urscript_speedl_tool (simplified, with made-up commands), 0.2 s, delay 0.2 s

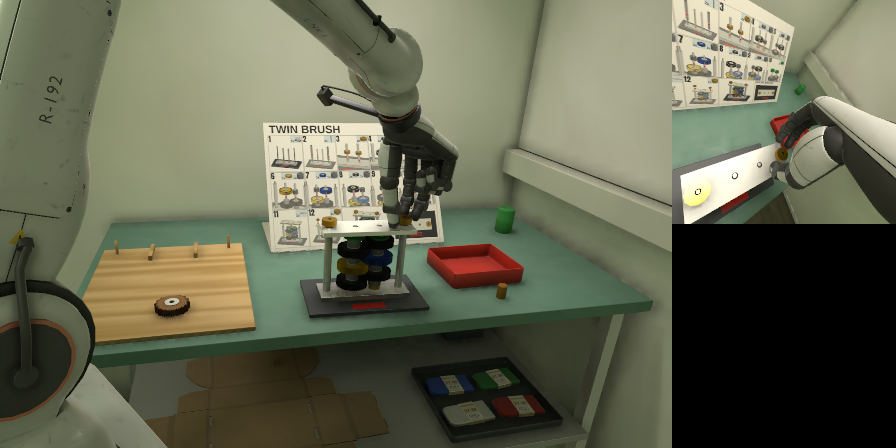R 134 291 830, 1 100 0, 60 -1 80, 37, tips 21 37 176, 33 95 178, 9 96 178, -14 57 90, -30 56 81. Base. Camera 459, 2 36 93, 100 -5 0

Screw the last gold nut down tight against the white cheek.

speedl(in_tool([-0.001, 0.001, -0.003, 0.01, 0.00, -0.63]), a=5)
rq_move(186)
set_thumb([0.000, 0.000, 0.000])
set_index([0.000, 0.000, 0.000])
set_middle([0.000, 0.000, 0.000])
set_ring([0.000, 0.000, 0.000])
set_little([0.000, 0.000, 0.000])
set_base([0.000, 0.000, 0.00])
